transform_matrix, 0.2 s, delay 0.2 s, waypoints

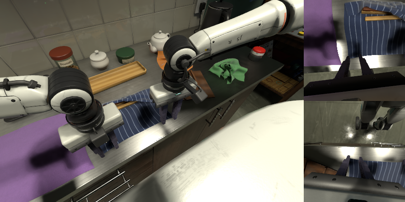R 335 -239 923, 0 0 -100, 12 99 0, 36. L 344 -11 923, 1 0 -100, 5 -100 0, 36. Base. Head -32 50. Camera 135 -41 1346, 54 -34 -77, -53 -85 0
right matrix: -0.992 0.125 -0.003 0.335 0.125 0.992 -0.002 -0.239 0.003 -0.002 -1.000 0.923; gripper: 0.036
left matrix: 0.998 0.054 0.007 0.344 0.054 -0.999 0.002 -0.011 0.007 -0.002 -1.000 0.923; gripper: 0.036
base: 0.000 0.000 0.000
head: -0.560 0.874

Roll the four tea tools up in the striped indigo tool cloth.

right matrix: -0.992 0.124 -0.005 0.336 0.124 0.992 -0.003 -0.235 0.004 -0.003 -1.000 0.922; gripper: 0.034
left matrix: 0.999 0.054 0.005 0.344 0.054 -0.999 0.005 -0.015 0.005 -0.004 -1.000 0.921; gripper: 0.033
head: -0.558 0.873
